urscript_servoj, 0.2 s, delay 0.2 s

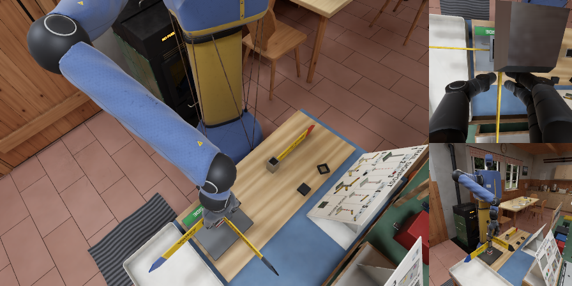R joints 99 31 -124 80 -65 19 25, 865 -270 1039, -12 4 -99, -40 91 8, 16, tips 0 -20 177, 15 18 178, -15 19 178. Torso joints 923. Base. Camera 1137 -294 1922, -52 8 -85, 30 95 -10
servoj([1.7317, 0.5425, -2.1718, 1.3904, -1.1268, 0.3341, 0.4289])
rq_move(229)
set_thumb([0.000, -0.020, 0.177])
set_index([0.015, 0.018, 0.178])
set_middle([-0.015, 0.019, 0.178])
set_torso([0.923])
set_base([0.000, 0.000, 0.0000])

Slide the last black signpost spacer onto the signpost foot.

servoj([1.7684, 0.5330, -2.1451, 1.3979, -1.1686, 0.3552, 0.4428])
rq_move(220)
set_thumb([0.000, -0.022, 0.177])
set_index([0.015, 0.021, 0.178])
set_middle([-0.015, 0.021, 0.178])
set_base([0.000, 0.000, 0.0001])
